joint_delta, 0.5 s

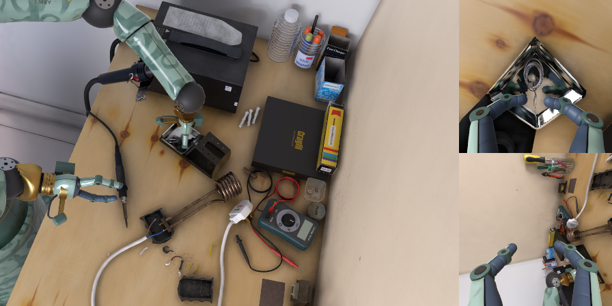R joints 120 44 -125 140 4 -73 -68, 434 -72 266, 95 23 -21, -20 -5 -98, 42, tips 0 -27 96, 0 26 97. L joints 89 33 -114 62 98 -63 -46, 496 213 7, 0 0 -100, -28 96 0, 16, tips 0 14 84, 0 -13 85. Torso joints 328. Camera 594 -419 1104, 1 50 -87, 97 22 14

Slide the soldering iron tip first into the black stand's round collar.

R500500500500500500500501t500500500i500500500 L519517501534494488516499t500500501i500500500
